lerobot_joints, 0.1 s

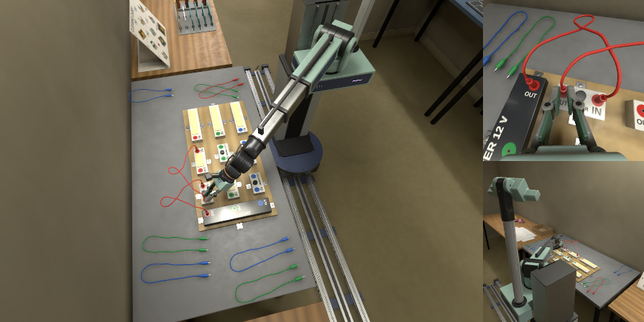R joints 49 80 137 134 -29 -41 42, 563 -703 65, 19 -70 -69, -97 -26 0, 12. Torso joints 705. Base. Camera 1033 -663 1096, -50 12 -86, 22 98 0
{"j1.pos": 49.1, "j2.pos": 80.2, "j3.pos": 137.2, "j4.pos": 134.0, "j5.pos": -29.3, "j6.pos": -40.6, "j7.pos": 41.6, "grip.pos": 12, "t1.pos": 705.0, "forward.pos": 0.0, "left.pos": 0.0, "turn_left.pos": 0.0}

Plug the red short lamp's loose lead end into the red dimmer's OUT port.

{"j1.pos": 49.1, "j2.pos": 79.5, "j3.pos": 140.4, "j4.pos": 137.2, "j5.pos": -28.6, "j6.pos": -41.0, "j7.pos": 41.2, "grip.pos": 7, "t1.pos": 704.2, "forward.pos": 0.0, "left.pos": 0.0, "turn_left.pos": 0.0}
